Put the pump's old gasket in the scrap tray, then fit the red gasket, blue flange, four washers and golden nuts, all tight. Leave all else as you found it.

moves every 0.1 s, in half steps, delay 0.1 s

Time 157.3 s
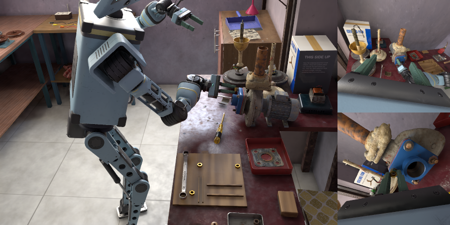C533 R573717628598515487480582446018e491707564 L530650677578539452448500415090e437669745

R501500496609520485500
R501500496609520485500
R501500496605518486500
R501502496598516487500
R500502496573512490500
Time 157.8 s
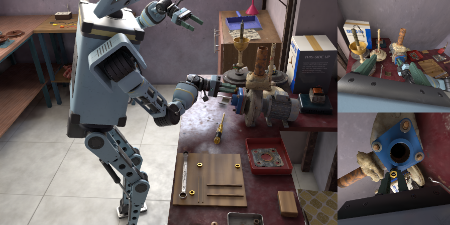C533 R574716628598515487492590543018e484711567 L530650677578539452448500415090e437669745

R500502496538508496510e495502502
R500502496492500503509
R500502500450492508500
R501500503418486513500
R499500502400484514500
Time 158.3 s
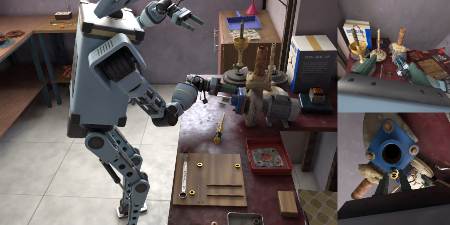C533 R574717628598515486492590543027e486711566 L530650677578539452448500415090e437669745

R500500500393484516500
R500500500390482517500e533482487
R500500500390482517500
R500500500391482515500
R500502500391484515500
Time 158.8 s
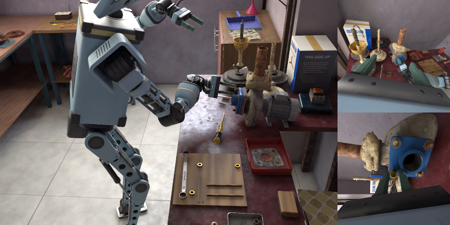C533 R574717628598515486480581446027e493706563 L530650677578539452448500415090e437669745

R500500500391484515500e534476490
R500500500392482517500
R501500498392482517500
R500500500393482516500
R500500500391484515500
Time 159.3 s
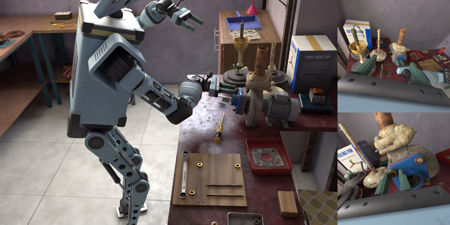C533 R574717628598515486487493401027e502700561 L530650677578539452448500415090e437669745

R501498498395484514500
R500498500406486514500
R500500500442490509500
R500500500480496503500
hold
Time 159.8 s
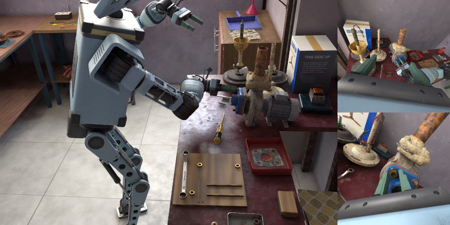C533 R574717627598514487502426433027e507695560 L530650677578539452448500415090e437669745

R500500500500500500487
hold
hold
hold
hold
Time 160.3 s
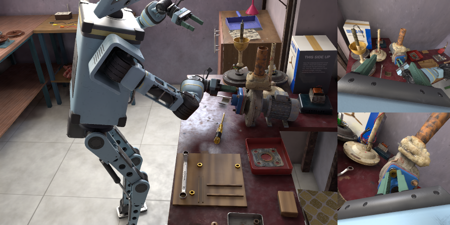C533 R573717627598514487502426433018e507695560 L530650677578539452448500415090e437669745

R500498500500500500495
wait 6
R500498500520504497500
R500498500543508494500
R500498500574512488500e484516502
R502498501597516484500
